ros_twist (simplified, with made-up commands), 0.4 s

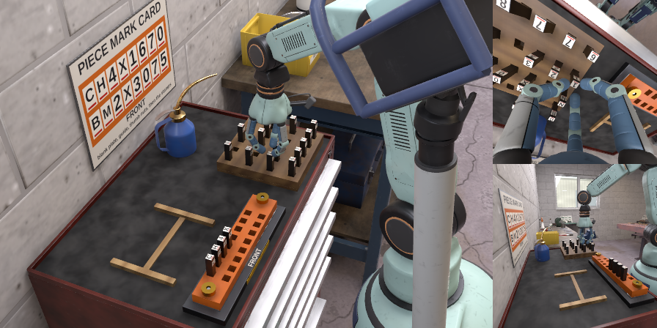R 343 -162 97, 0 1 -100, 0 100 1, 20, tips 0 -18 147, 16 9 147, -15 9 147. Base. Camera -55 838 933, 32 -70 -64, -92 -40 -2

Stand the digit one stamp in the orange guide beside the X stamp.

twist: {linear: {x: 0.000, y: 0.000, z: -0.023}, angular: {x: -0.02, y: -0.01, z: 0.02}}
gripper: {position: 0.010}
thumb: {thumb_x: 0.000, thumb_y: 0.015, thumb_z: 0.000}
index: {index_x: -0.010, index_y: -0.008, index_z: 0.000}
middle: {middle_x: 0.013, middle_y: -0.008, middle_z: -0.001}
cmd_vel: {linear: {x: 0.000, y: 0.000}, angular: {z: 0.000}}
